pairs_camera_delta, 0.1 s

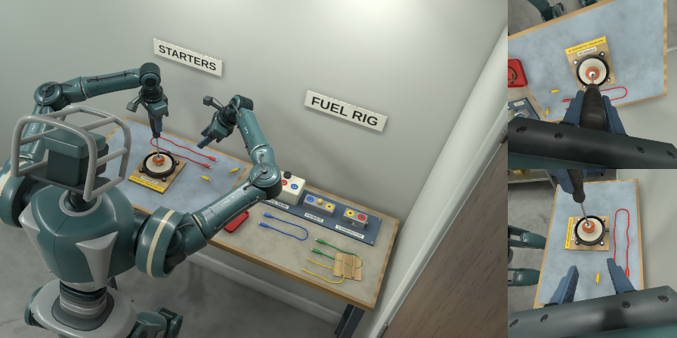R -171 -101 1702, -63 45 63, 15 -72 68, 49. L -329 -146 1690, -6 67 74, -59 -62 51, 29. Base. Camera 1387, 9 -68 -73

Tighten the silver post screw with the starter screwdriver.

R: position x=+0 y=+0 z=+1 | L: position x=+0 y=-3 z=-3 rotation rx=+0.6 ry=-4.2 rz=-4.5 grip=-29 | base forward=+0 left=+0 turn_left=+0.0
